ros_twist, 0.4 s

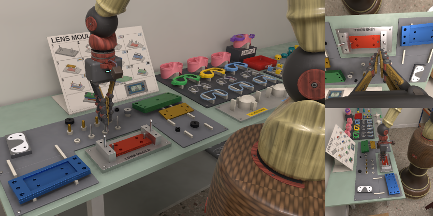R 552 -91 122, 1 0 -100, 51 86 0, 4. Base. Camera 108 604 573, 32 -83 -46, -93 -38 4

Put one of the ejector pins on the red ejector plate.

twist: {linear: {x: -0.102, y: 0.002, z: -0.071}, angular: {x: 0.00, y: 0.00, z: 0.00}}
gripper: {position: 0.000}
cmd_vel: {linear: {x: 0.000, y: 0.000}, angular: {z: 0.000}}
